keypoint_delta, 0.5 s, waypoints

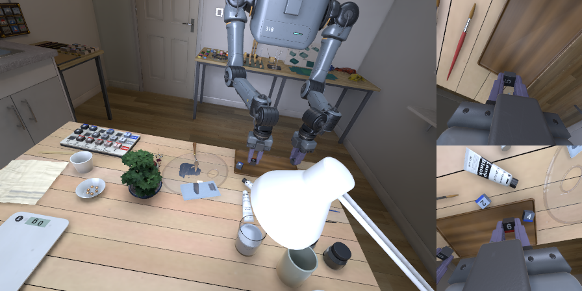R 224 545 661, -1 100 -1, -99 -1 14, 24. L 420 545 691, 0 100 -1, -28 1 96, 24. Base. Camera 616, 8 59 80, 99 -13 0

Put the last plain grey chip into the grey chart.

R499500500477499503524500496 L500500500506500477493501523 B500364501
